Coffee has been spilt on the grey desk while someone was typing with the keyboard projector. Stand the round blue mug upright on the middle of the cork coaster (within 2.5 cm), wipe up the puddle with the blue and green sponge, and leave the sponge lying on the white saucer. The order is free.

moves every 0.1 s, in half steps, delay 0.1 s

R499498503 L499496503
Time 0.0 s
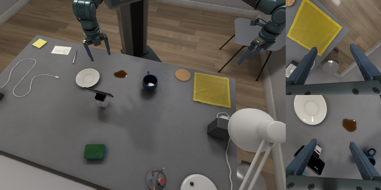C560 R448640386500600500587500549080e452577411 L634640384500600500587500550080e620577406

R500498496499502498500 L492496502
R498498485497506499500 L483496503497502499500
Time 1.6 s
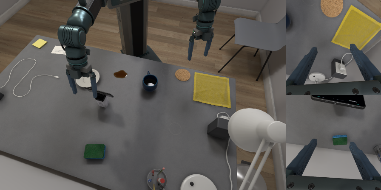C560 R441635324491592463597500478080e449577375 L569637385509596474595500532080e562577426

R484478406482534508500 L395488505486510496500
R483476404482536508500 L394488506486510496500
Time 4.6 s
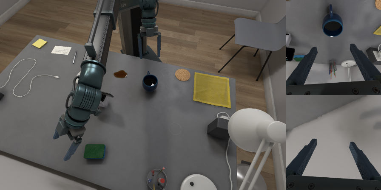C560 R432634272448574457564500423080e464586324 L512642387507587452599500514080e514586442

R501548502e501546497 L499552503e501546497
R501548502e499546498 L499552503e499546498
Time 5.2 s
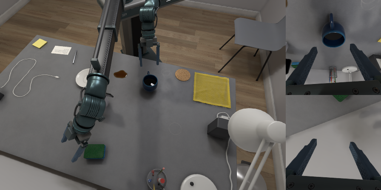C560 R432650272448574458564500423080e464603324 L512658387507587452599500514080e514603442

R501546502e499546498 L501550502e501546497
R500540504e503546501 L501544502e499546503
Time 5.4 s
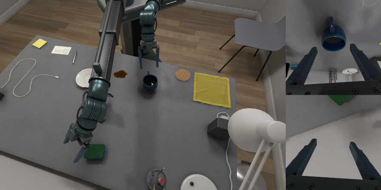C560 R432655272448574457564500423080e464608324 L512663387507587452599500514080e514608442

R501528502e504540503 L500532504e499540507
R501512502e503522501 L500516504e500522504
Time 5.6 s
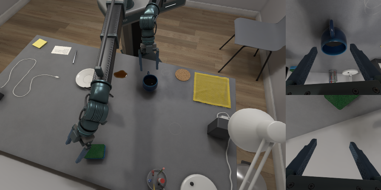C560 R432659272448573457564500423080e465613324 L512667387507587451599500514080e514613443

hold
hold
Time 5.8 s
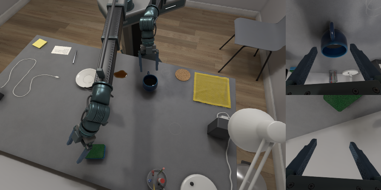C560 R432660272447573457564500423080e465614324 L512668387507586450599500514080e514614443

hold
hold
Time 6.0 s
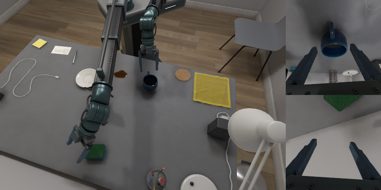C560 R432660272447573457564500423080e465613324 L512668387507586450599500514080e514613443

R500498504 L501500502
R500506504e500512500 L501508502e499512498
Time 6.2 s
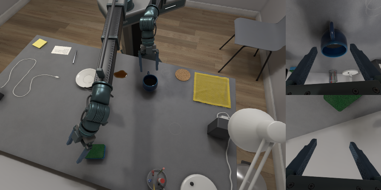C560 R432660272447573457564500423080e465613324 L512668387507587450599500514080e514613443

R501522502e499528498 L501524502e500528500
R501540502e498540497 L499542503e500540496
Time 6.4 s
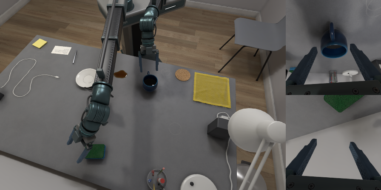C560 R432662272447573457564500423080e465616325 L512670387507586450599500514080e514616443

R501552502e497546495 L499554503e501546493
R499554503e495548496 L501556502e501548493
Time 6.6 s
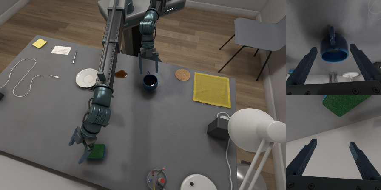C560 R432666272448574457564500423080e465618324 L512674387507587451599500514080e514618443

R501550502e498546497 L501554502e502546495
R501548502e499546498 L501552502e501546497
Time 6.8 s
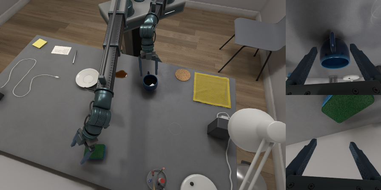C560 R432673272448574458564500423080e464626324 L512681387507587452599500514080e514626442

R502540503e503546501 L499544503e499546503
R501528502e505538504 L499532503e499538507
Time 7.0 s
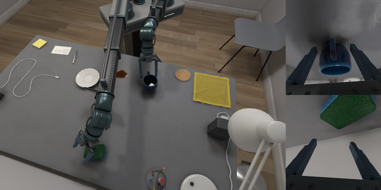C560 R432677272448574458564500423080e464628324 L512685387507587452599500514080e514628442

hold
hold
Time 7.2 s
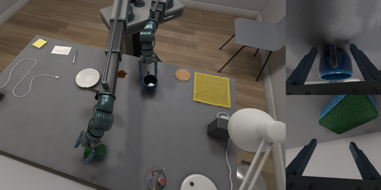C560 R432680272447573457564500423080e464633324 L512688387507587450599500514080e514633443

L502494503
hold
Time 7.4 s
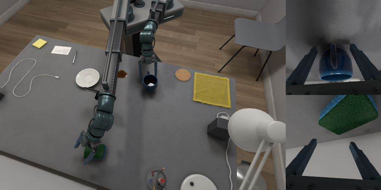C560 R432680272447573457564500423080e465634324 L512688387507586450599500514080e514634443

hold
L501496502500500500460
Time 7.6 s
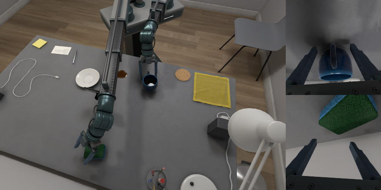C560 R432680272447573457564500423080e465633324 L512688387507586450599500514080e514633443

L501496502500500500460
L501496502500500500460
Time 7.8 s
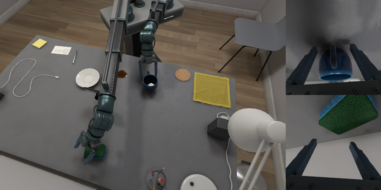C560 R432680272447573457564500423080e465633324 L512688387507586450599500514080e514633443

hold
L501496502500500500460
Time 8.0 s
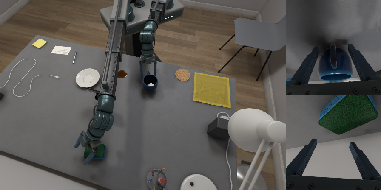C560 R432680272447573457564500423080e465633324 L512688387507586450599500514063e514633443

L501496502500500500460
L501498502500500500460
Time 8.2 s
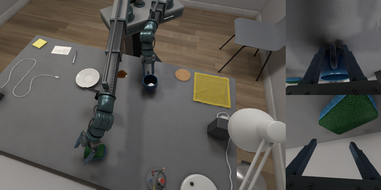C560 R432680272447573457564500423080e465633324 L512688387507586450599500514040e514633443

L501498502500500500460
hold
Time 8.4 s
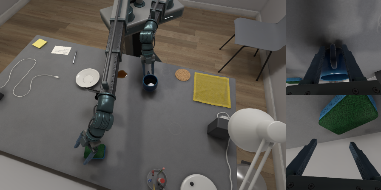C560 R432680272447573457564500423080e465633324 L512688387507587450599500514036e514633443

L499496503
hold
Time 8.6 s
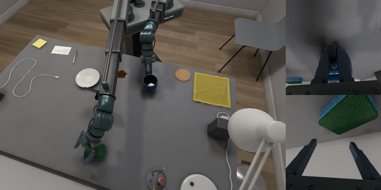C560 R432680272447573457564500423080e465633324 L512688387507587450599500514011e514633443

hold
hold
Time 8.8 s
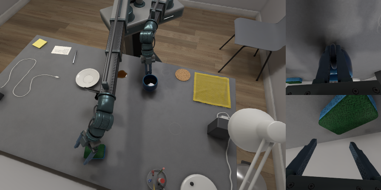C560 R432680272447573457564500423080e465633324 L512688387507587450599500514011e514633443

hold
hold
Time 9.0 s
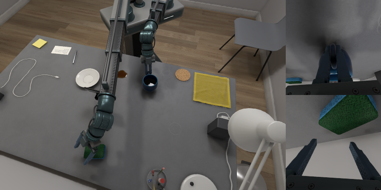C560 R432680272447573457564500423080e465633324 L512688387507587450599500514011e514633443

hold
hold
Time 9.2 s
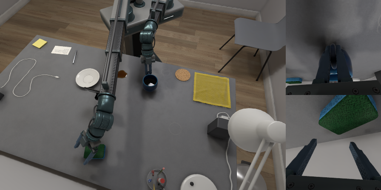C560 R432680272447573457564500423080e465633324 L512688387507587450599500514011e514633443

hold
R500492504 L499494503
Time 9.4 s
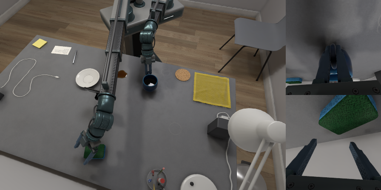C560 R432680272447573457564500423080e465633324 L512688387507587450599500514011e514633443

R500482504e500486500 L499482503e500486500
R501464502e502470499 L501466502e500470500
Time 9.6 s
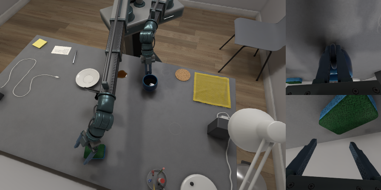C560 R432679272447573457564500423080e465632325 L512687387507587451599500514011e513632443

R501450502e502458499 L501450502e501458502
R501446502e502454499 L501444502e500454504
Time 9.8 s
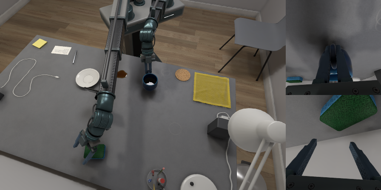C560 R432676272447573457564500423080e465631325 L512684387507587451599500514011e514631442

R499452503e499458498 L499450503e500458504
R499466503e499472498 L501466502e501472502
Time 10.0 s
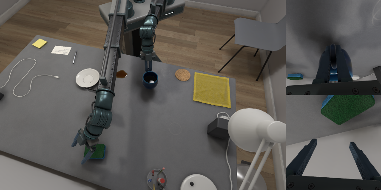C560 R432670272447573457564500423080e465623324 L512678387507587451599500514011e513623443

R501484502
L501494502496500500500
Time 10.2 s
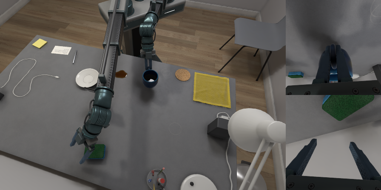C560 R432668272448573457564500423080e464622324 L512676387507587451599500514011e514622442

hold
hold
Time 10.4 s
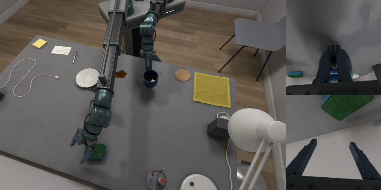C560 R432669272448573457564500423080e465622324 L512677387507587450599500514011e514622443

hold
L506496506
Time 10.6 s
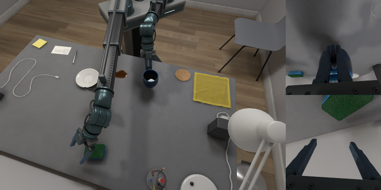C560 R432668272447573457564500423080e465622324 L512676387507587450599500514011e514622443

L514496508
L528494514
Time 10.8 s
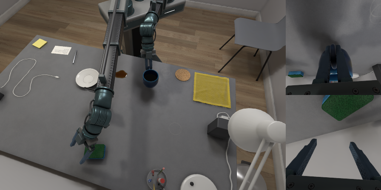C560 R432668272448573457564500423080e465622324 L513677387507587450599500514011e515622443

L541494521
L557496528497498499500
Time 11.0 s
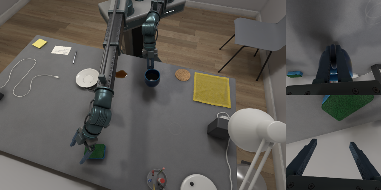C560 R432669272448573457564500423080e465622324 L516676388507586450599500514011e516622444

L569496533
L579496536497496499500
